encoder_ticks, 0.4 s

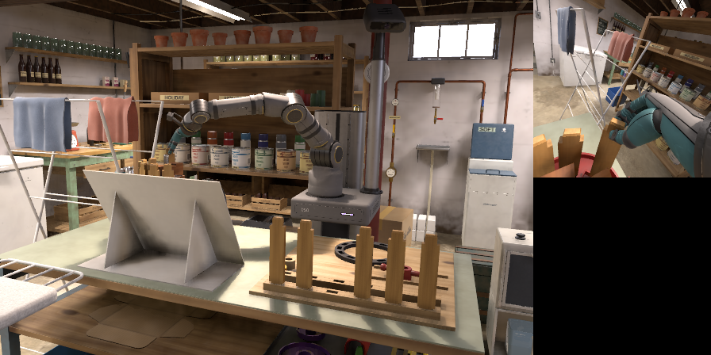R joints 16 45 -51 66 -16 60 112, 359 -496 277, 16 -46 -87, -84 -52 12, 7, tips 13 28 104, 20 48 105, 5 48 105. Torso joints 583. Base. Camera 1741 411 461, -92 -36 -17, -36 93 1
2227,2562,1470,2802,1869,2735,3322,7,13,28,104,20,48,105,5,48,105,583,0,0,2048

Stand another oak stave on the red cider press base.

2259,2619,1474,2734,1873,2734,3332,0,13,42,100,19,43,103,5,42,103,583,0,0,2048
